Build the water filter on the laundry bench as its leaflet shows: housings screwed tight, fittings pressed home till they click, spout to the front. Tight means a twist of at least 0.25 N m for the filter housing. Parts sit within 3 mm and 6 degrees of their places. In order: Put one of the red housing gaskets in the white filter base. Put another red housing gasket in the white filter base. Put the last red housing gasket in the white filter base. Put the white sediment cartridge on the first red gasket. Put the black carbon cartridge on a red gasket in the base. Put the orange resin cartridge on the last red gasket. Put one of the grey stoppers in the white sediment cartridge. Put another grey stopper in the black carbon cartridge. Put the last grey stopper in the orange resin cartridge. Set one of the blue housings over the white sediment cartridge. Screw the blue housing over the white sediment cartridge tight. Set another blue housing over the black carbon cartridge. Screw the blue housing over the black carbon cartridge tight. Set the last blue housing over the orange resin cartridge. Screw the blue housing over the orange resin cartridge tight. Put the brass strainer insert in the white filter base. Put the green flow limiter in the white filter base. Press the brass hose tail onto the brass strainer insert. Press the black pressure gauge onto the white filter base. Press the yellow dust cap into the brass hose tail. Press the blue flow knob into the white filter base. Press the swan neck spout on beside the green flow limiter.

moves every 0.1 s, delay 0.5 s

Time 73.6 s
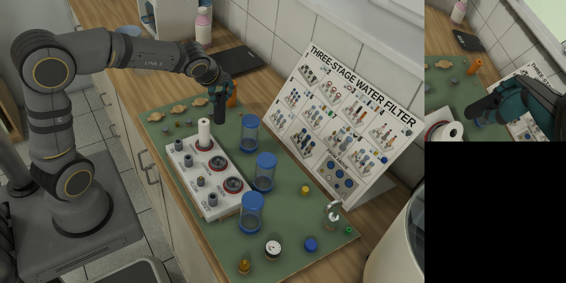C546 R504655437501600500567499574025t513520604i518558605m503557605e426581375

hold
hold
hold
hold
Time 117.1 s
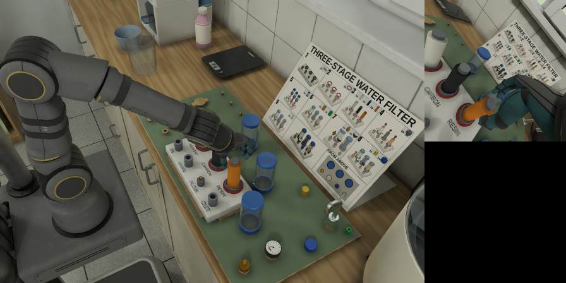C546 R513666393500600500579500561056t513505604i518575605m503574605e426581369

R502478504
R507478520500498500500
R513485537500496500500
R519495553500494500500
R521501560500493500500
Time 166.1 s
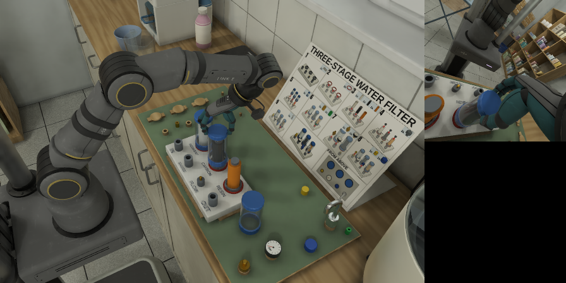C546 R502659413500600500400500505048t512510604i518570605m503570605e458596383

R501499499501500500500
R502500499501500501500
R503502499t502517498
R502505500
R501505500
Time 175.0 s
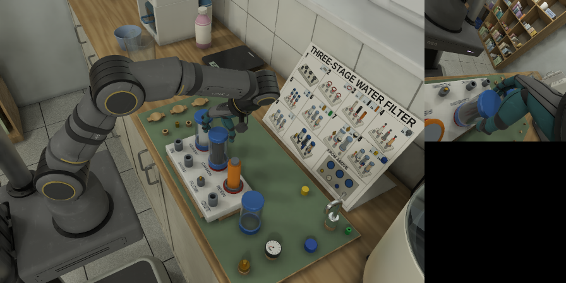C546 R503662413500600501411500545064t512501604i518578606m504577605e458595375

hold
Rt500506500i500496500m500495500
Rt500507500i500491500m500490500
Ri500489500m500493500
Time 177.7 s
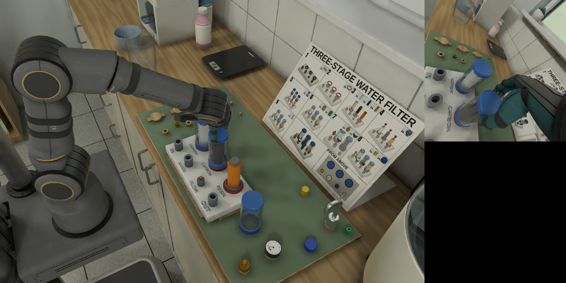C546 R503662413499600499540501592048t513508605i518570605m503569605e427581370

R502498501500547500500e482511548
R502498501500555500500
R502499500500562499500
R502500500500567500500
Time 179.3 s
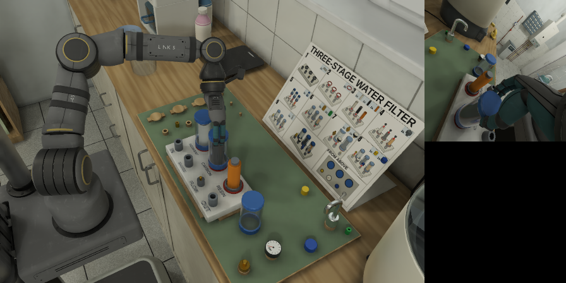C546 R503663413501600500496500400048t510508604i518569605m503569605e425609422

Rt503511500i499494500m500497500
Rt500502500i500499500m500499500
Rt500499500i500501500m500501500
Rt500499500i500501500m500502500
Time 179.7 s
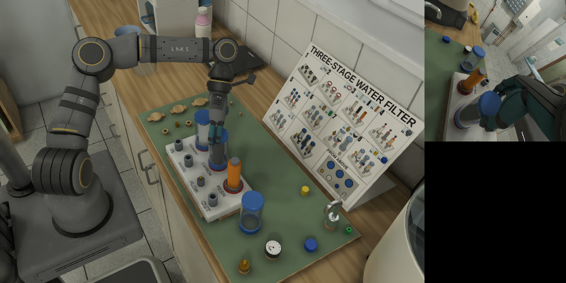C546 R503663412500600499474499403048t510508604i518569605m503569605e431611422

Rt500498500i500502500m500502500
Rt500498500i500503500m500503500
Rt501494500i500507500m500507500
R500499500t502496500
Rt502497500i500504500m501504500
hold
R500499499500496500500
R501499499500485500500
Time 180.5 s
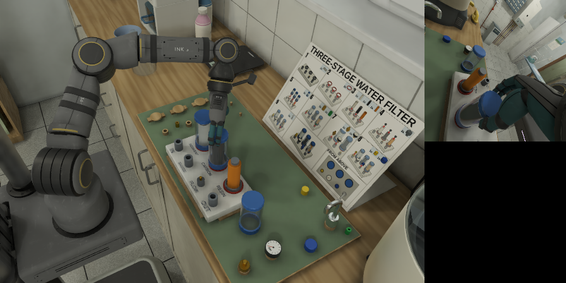C546 R503663413500600500474500403054t510505604i518572605m503572605e431611422

R501499500500471500500t501500500
R501499500500456500500e464477489
R500499500500446500500
R500500499500440500500
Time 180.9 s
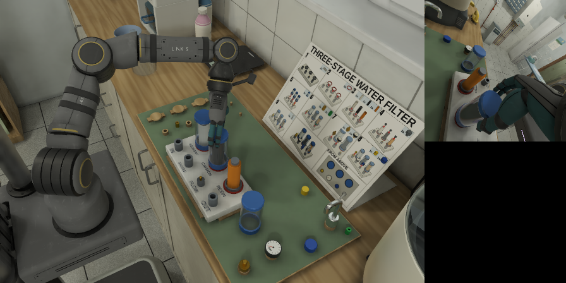C546 R503663413500600500475500403064t512501604i518578605m503578605e431611422

R500500499500438500500
R500500499500437499500
R500500500500437499500
R500500500500437499500
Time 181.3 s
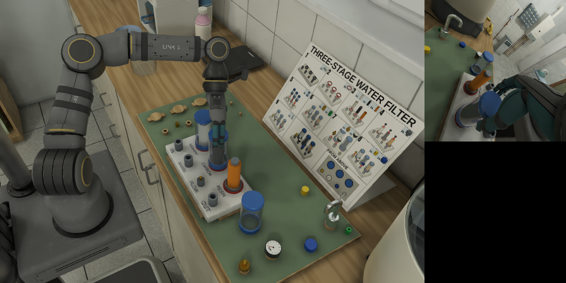C546 R503662413500600500503500400064t513501604i518578605m504578605e424608421

R500500500500438500500
R500501500500441500500
R500503499500444500500
R501504499499449500500
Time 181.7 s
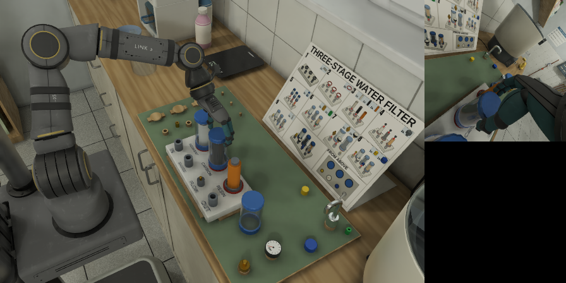C546 R503662413500600500568501427064t513501604i518578605m504578605e410595409

R501503499499453500500
R502502498499455500500
R501500499500453500500
R502499499500450499500
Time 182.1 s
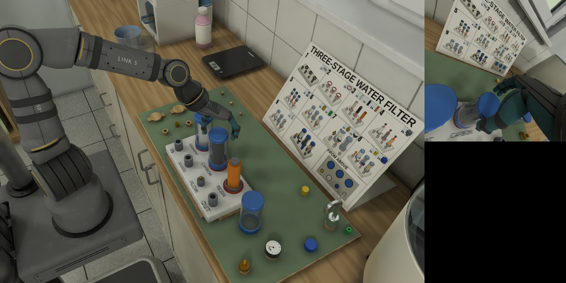C546 R503661413500600501600500492064t513501604i518578605m504578605e410583386

R502498500501446499500
R502499500501442499500
R502499500501445500500
R502499499501453500500
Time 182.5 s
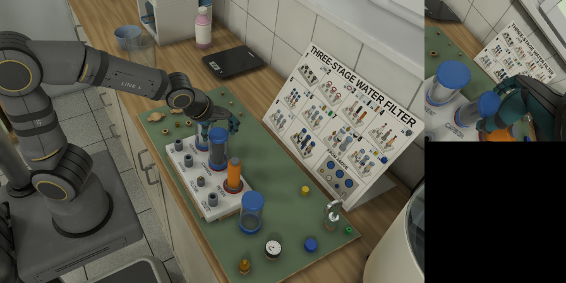C546 R503663413499600500588501548064t513501604i518578605m504578605e416580372

R501500499501468500500
R500500499
R500500499500494500500
hold
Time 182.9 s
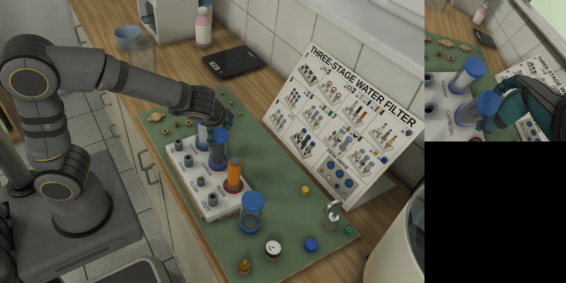C546 R503662413500600499544501590064t513501604i518578605m504578605e426581370

hold
Rt500501500i500499500m500499500
Rt500507500i500494500m500494500
Rt500511500i500489500m500489500
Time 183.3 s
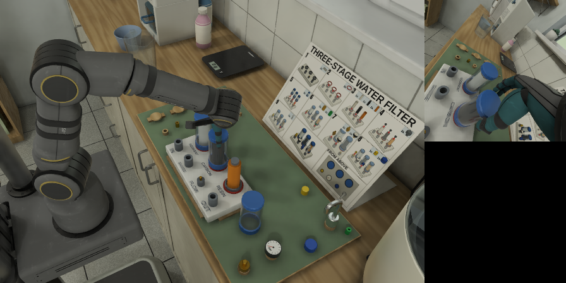C546 R503662413500600500501500600064t513501604i518578605m504578605e436583370

Rt500505500i500498500m500499500
Rt500509500i500495500m500498500
Rt501515499i500492500m500498499
Rt501516498i500490499m500495499
R500500501500508500500t501517498i500488499m500494499
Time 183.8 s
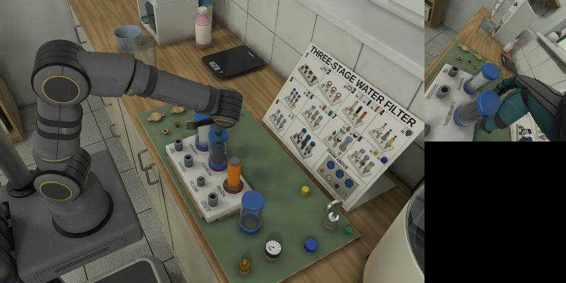C546 R503662413500600500500500600057t513504604i518574605m504575606e437583370

R500500501500520500500i500487499
R500500500500536500500i499488499
R501500500500550500500
R501500499500556500500
R501500499500556500500
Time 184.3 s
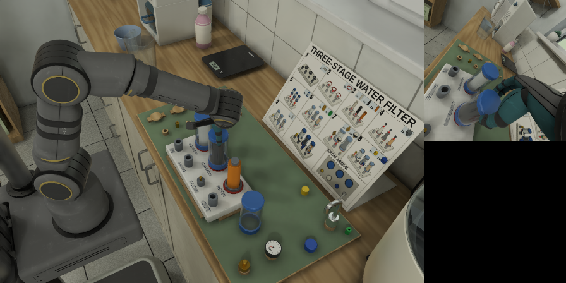C546 R503662412500600500501500600049t513510605i518572605m504571605e437583370

R501500499500552500500
R501500499500548499500
R501499500501544499500e480501515
R501499500501543499500
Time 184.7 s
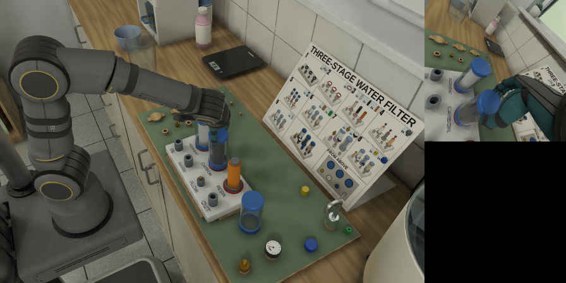C546 R503663412500600500543501590048t512509605i518571605m504570605e429581370

R501500499501546500500
R501500500500549500500
R501499499500554499500e496508538
R501498499500558499500e499513548
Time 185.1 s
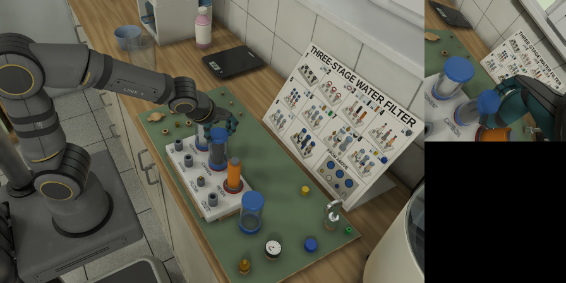C546 R503663412499600499587501550048t513509605i518571605m504570605e418580371

R501499499500562499500
R501500499500564500500
R501501499500565500500
R500501499500565500500
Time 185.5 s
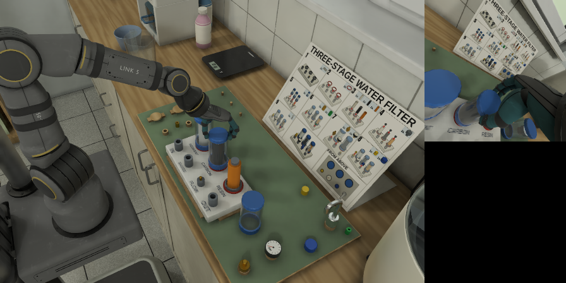C546 R502663412499600500600501498048t512509605i518571605m504570605e413581379

R500500500501564500500t503519498i499491499m500498500e534538546
R500500500501564500500
R500500500501564501500
R500500500501564501500e550532516
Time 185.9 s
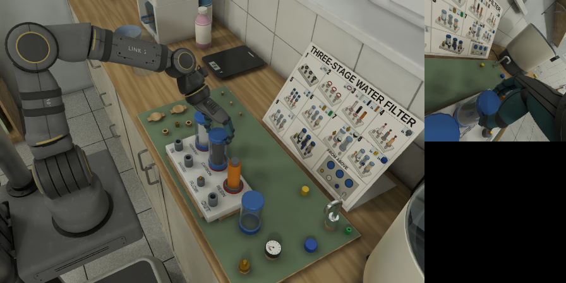C546 R502662412500600500573500432048t512508605i518570605m504569605e412587398

R500500500501558501500
R500500500501549500500
R500500499501534500500
hold
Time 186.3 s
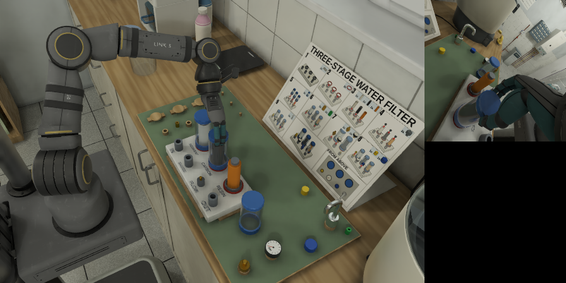C546 R502663412501600500506500400048t512508605i518569605m503568605e422600415

R500500499501507501500
hold
hold
Rt504518498
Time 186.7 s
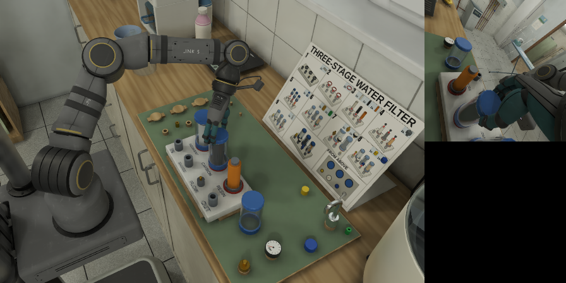C546 R502663413500600499444500417048t512508605i518569605m503569605e437610419

Rt502509500i500496500m500499500
Rt500499500i500501500m500501500
hold
Rt500499500i500502500m500502500
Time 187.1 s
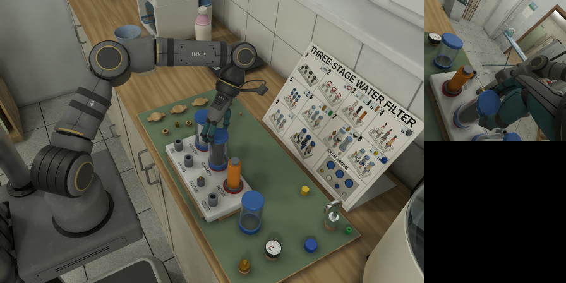C546 R502663413500600499435499424048t512508605i518569605m503569605e441612419

Rt500499500i500503500m500503500
Rt500498500i500504500m500504500
Rt501494500i500506500m500507500
Rt501495500i500505500m500506500
Rt501498500
hold
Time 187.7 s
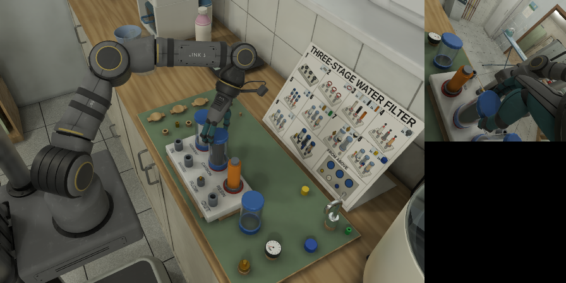C546 R502663412499600500435500424053t511505605i518571605m503570605e441612419

R501499500500492500500
R500499499500481499500
R500499499500465499500e473485500
R500499499500450500500
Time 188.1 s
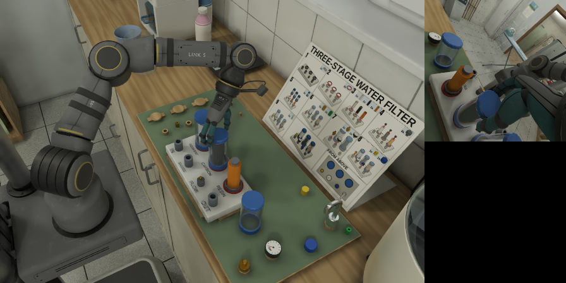C546 R502663412500600500435500424064t512500605i518577605m503576605e441612419

R500499499500440500500
R500499499499435500500e451467482
R500500499499434500500
R501500499499434500500
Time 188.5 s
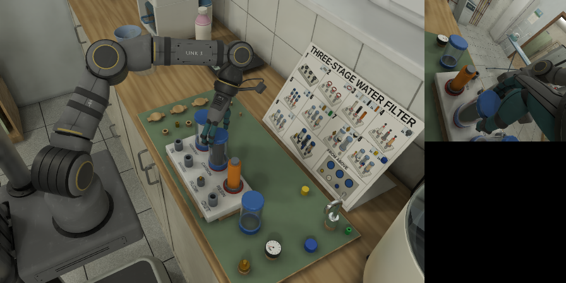C546 R502663412500600500446500416064t512501605i518577605m503577605e439611419

R501500499500434500500e468461449
R501499499500434499500
R501500499500434500500
R501502500500435500500
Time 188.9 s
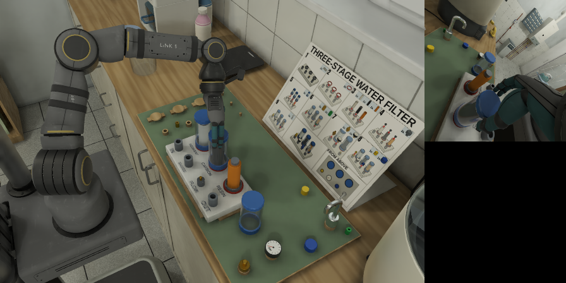C546 R502663412500600500511500401064t512501605i518577605m503577605e425602417

R501503501500440500500
R500504501500445500500
R501502501500450500500
R501500500500453500500
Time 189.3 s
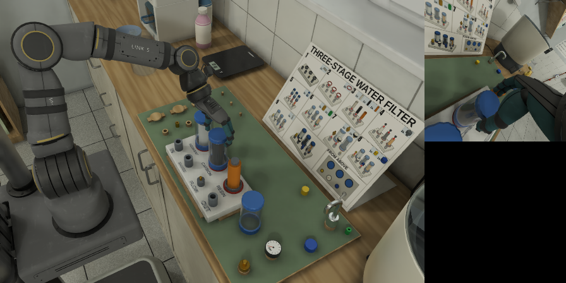C546 R502662412500600500578500438064t512501605i518577605m503577605e413589401

R502500499500455500500
R502500498500456500500
R503500499500458499500
R502499500501460499500
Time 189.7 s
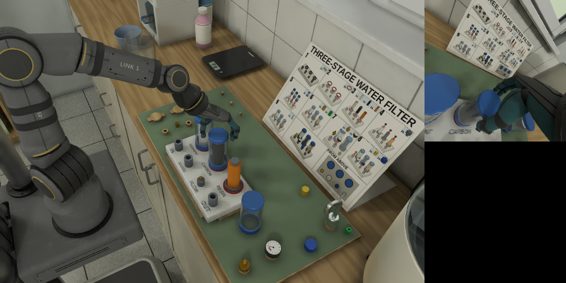C546 R502663412500600500600500504064t512501605i518577605m503577605e412581380

R502499501501470499500
hold
hold
hold
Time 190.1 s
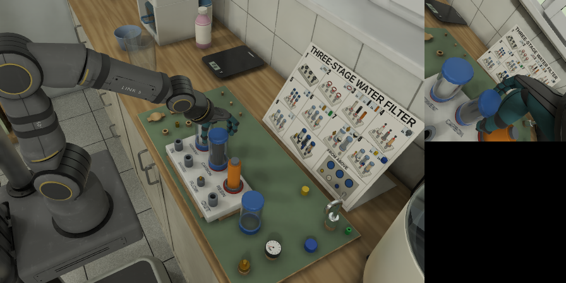C546 R502663412499600500584501554064t512501605i518577605m503577605e416580371

hold
Ri500499500m500499500
Rt500506500i500493500m500493500
Rt500511500i500489500m500489500
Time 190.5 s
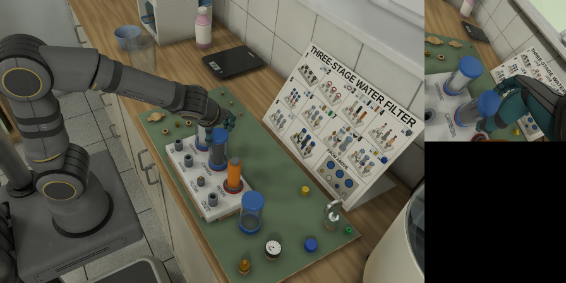C546 R503663413500600500563500578064t512501605i518577605m503577605e422580370

Rt500504500i500498500m500499500
Rt501508500i500495500m500499500
Rt501513499i500492499m500498499
Rt501515499i500490500
R501500499500508500500t501516498i500487499m500493499
R501500499500520500500t501516498
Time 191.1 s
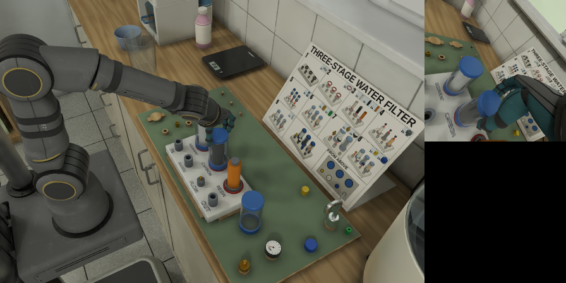C546 R503663413500600500563500578054t512505605i518572605m503572605e422580370

R500500499500532500500
R500500499500539500500i499487499
R500499500500541500500e482501513
R501499500500543500500
R501500499500544500500e487503527
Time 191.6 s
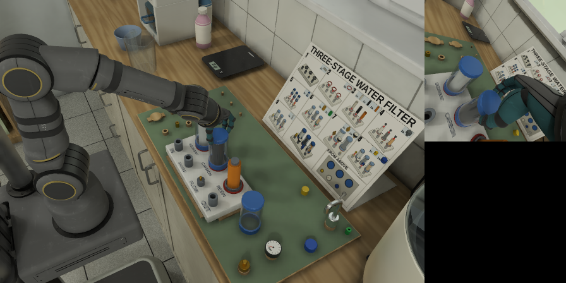C546 R503663412500600500564500577049t513509605i518571605m503570605e422580370

R501500499500546499500
R500500499499550500500
R501499499500556500500e504508538
R501498499500562499500
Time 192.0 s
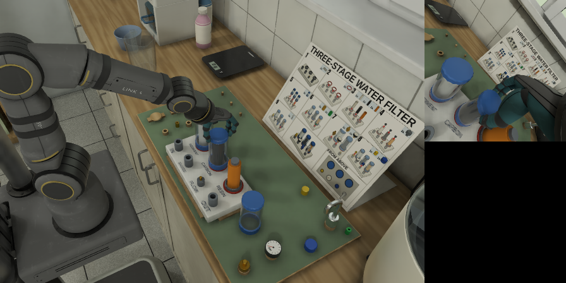C546 R502663412499600500589500545048t512510605i518571605m503570605e416580371

R501499499500565499500
R500501499500566500500
R500501499500566501500
R499501500501566501500e532539551
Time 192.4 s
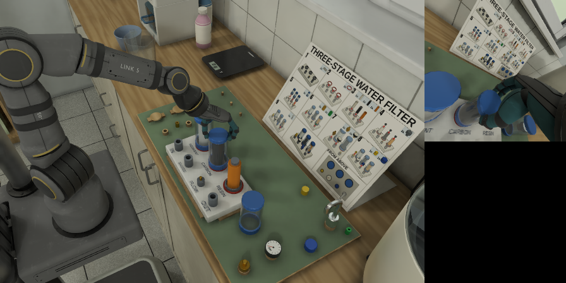C546 R502663412500600500600500493048t513509605i518571605m503570605e413582381

R500500500501566501500
R500500500501560500500
R500500500500550500500t501518498i498490499m501498500
R500500500501534500500e527516507
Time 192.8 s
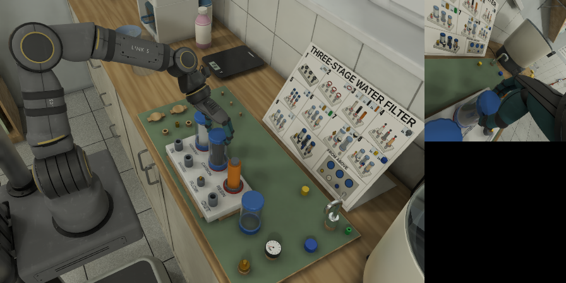C546 R503663412501600500568499427048t513508605i519569606m503568605e415589401

R500500499501519501500
hold
hold
hold
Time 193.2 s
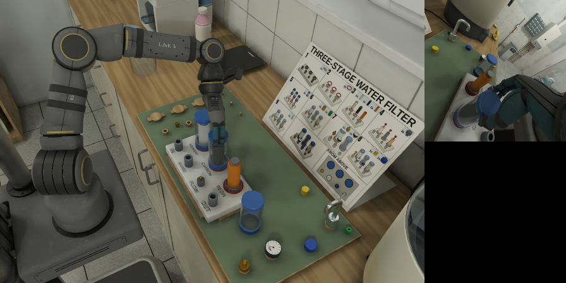C546 R502663412500600500498500400048t512508605i518569606m503568605e426602416

Rt503517498
Rt501508500i500495500m500499500
Rt499500500i500501500m500501500
Rt500499500
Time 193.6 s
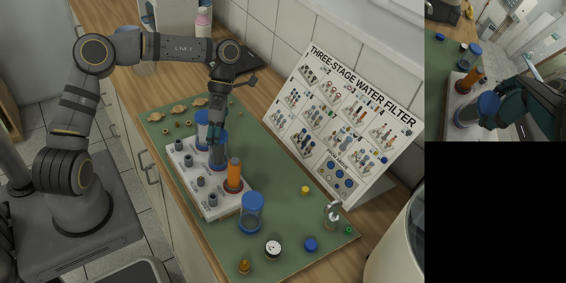C546 R502663412500600499468499405048t512508605i518569606m504568605e433606418

Rt500499500i500502500m500502500
Rt500499500i500503500m500503500
Rt500498500i500504500m500504500
Rt500494500i500507500m500507500
Rt500495500m500506500
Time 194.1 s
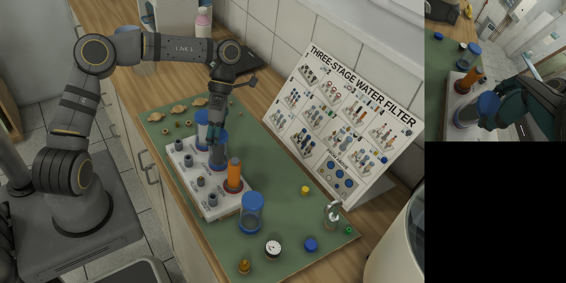C546 R502663412500600499467499406051t512506605i518569606m503569605e434606418

Rt501498500
Rm500502500
R500500500500492500500
R500500499500481500500
R500499499500465500500
